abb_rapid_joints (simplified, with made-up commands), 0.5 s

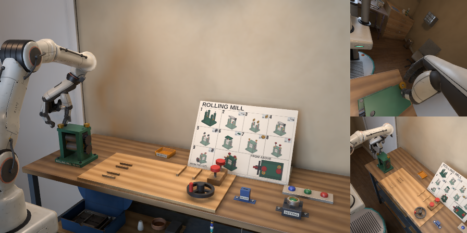R joints -13 26 78 -6 115 -159, 543 223 182, 0 -1 -100, -66 75 -1, 30, tips 23 41 177, 34 92 178, 9 93 178, -14 57 94, -31 55 84. Torso joints 501. Base. Camera -478 -842 609, 87 42 -28, 43 -90 0
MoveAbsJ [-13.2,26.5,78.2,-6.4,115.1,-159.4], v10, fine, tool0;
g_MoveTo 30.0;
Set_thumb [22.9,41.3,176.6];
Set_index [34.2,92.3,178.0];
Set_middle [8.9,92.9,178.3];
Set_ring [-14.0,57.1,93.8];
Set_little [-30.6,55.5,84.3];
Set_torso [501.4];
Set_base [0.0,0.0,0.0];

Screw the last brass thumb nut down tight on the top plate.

MoveAbsJ [-13.2,26.2,76.8,-7.4,117.4,-159.6], v30, fine, tool0;
g_MoveTo 26.1;
Set_thumb [24.1,43.5,176.1];
Set_ring [-14.1,57.1,94.0];
Set_little [-30.2,55.5,84.3];
Set_base [0.0,0.1,0.0];
